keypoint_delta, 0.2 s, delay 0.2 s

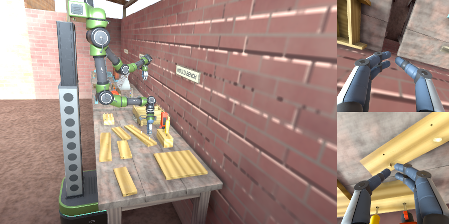R -89 673 1497, 1 100 0, -19 0 98, 8, tips 0 -14 146, 12 12 146, -12 12 147. L -231 412 2325, 0 100 0, -51 1 86, 9, tips 0 13 145, 12 -12 147, -12 -12 146. Base. Camera 745, 3 31 95, 100 -8 0

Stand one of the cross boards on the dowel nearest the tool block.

R464494403498497426529503556t500464500i500537501m500537500 L500500500497499503502499496t500501501i500500500m500500500 B500500500
